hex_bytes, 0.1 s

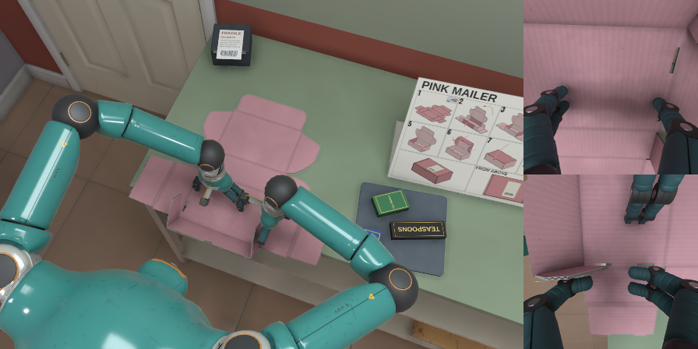R -13 1179 438, -15 99 6, 31 -1 95, 44, tips 0 -31 130, 12 30 131, -12 29 131. L -142 1215 533, 0 100 0, -92 0 38, 121, tips 0 69 145, 12 -68 147, -12 -68 147. Base. Camera 1232, -2 90 44, 100 2 0

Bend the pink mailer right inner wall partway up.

7B57EB7F57E4813738A638008008008008008008008008008088067EE81F7FF80429A800800800800800800800800800800800800
